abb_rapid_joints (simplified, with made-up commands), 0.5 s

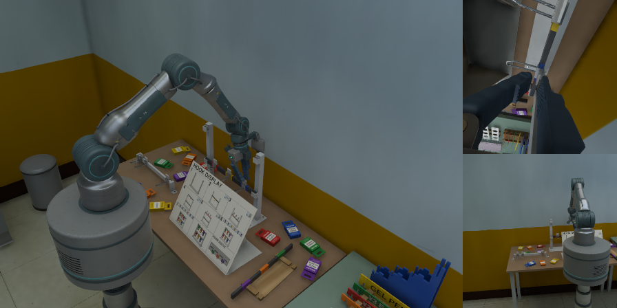R joints 25 50 95 -21 33 102, 555 -299 214, -4 -20 -98, 94 -33 3, 16. Torso joints 349. Base. Camera -685 -928 1240, 73 41 -55, 50 -87 1
MoveAbsJ [25.0,50.4,94.7,-21.1,33.5,102.1], v10, fine, tool0;
g_MoveTo 16.0;
Set_torso [349.4];
Set_base [0.0,0.0,0.0];

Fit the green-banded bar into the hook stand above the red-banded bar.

MoveAbsJ [28.8,39.0,100.6,-15.7,41.1,108.7], v300, fine, tool0;
g_MoveTo 18.2;
Set_base [0.0,0.1,0.0];
